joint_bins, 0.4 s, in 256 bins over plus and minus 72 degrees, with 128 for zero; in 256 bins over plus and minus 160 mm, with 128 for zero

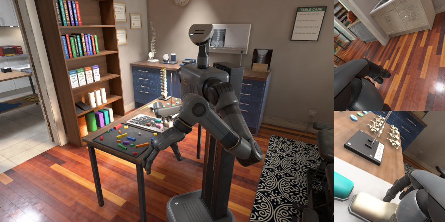R joints -40 11 12 113 -8 -106 135, 95 -505 39, -4 -4 -100, -90 -43 5, 17, tips 17 23 124, 25 68 125, 6 45 63, -14 42 56. L joints -7 48 37 133 60 -99 11, 422 455 399, 0 0 -100, -100 0 0, 96, tips 17 13 122, 29 -106 123, 6 -107 125, -18 -107 121. Torso joints 727. Base. Camera 586 1006 833, -28 -87 -39, -95 31 -1

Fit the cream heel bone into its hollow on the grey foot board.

128 128 128 128 128 128 128 57 125 111 131 130 145 133 128 128 128 128 128 128 128 128 128 128 128 128 128 255 128 128 128 128 128 128 128 128 128 128 128 128 128 128 128 128
